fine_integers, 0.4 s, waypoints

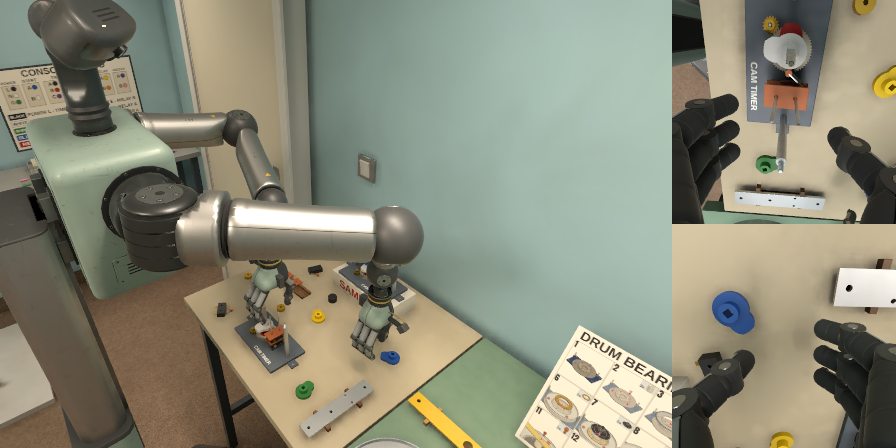R 507 -266 87, -5 0 -100, -99 -12 5, 48, tips 0 -34 145, 23 33 146, 0 32 147, -23 32 147. L 336 -48 154, -3 0 -100, 100 1 -3, 73, tips 0 46 145, 23 -44 146, 0 -45 147, -23 -45 146. Base. Camera -56 -811 939, 53 66 -53, 78 -62 0
50695,-26607,8684,23207,-20619,-583,4825,0,-3367,14479,2303,3253,14642,0,3228,14657,-2303,3239,14657,33622,-4806,15434,-21938,-22207,249,7295,0,4598,14501,2303,-4431,14637,0,-4466,14672,-2303,-4489,14646,0,0,0

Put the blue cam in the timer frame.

56219,-28396,6134,23433,-20240,-557,4845,0,-3437,14478,2303,3248,14639,0,3166,14652,-2303,3230,14664,38868,-948,17402,-17143,-26111,271,7396,0,4631,14499,2303,-4472,14637,0,-4541,14670,-2303,-4532,14646,17,2,0
